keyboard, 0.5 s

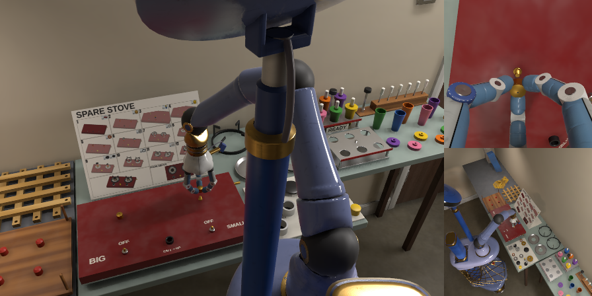R -75 841 850, 1 100 1, 15 1 -99, 12, tips 0 -14 146, 13 7 146, -12 7 146. Base. Camera 948, -1 63 78, 100 1 0

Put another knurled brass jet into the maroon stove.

> f12 x12
